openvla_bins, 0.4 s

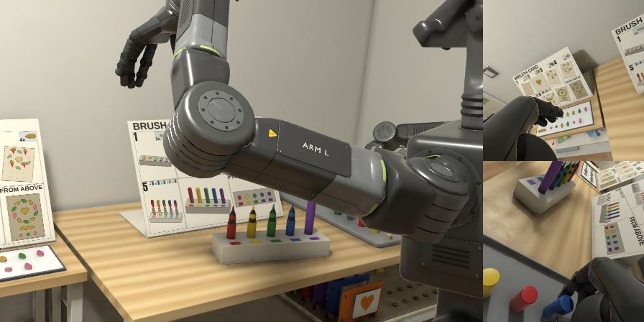R 314 126 1597, -8 97 25, -91 3 -40, 5, tips 15 34 124, 16 63 125, 6 44 65, -10 40 58, -22 41 52. L -142 -133 975, -8 97 25, 81 21 -55, 96, tips 15 12 123, 21 -106 124, 4 -106 125, -13 -107 122, -28 -104 102. Base. Camera 543, 8 -97 -25

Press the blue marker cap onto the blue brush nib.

103 102 86 126 153 136 0 128 128 128 128 128 128 128 128 127 128 129 127 128 129 127 128 128 128 128 128 128 255 128 128 128 128 128 128 128 128 128 128 128 128 128 128 128 128 128 128
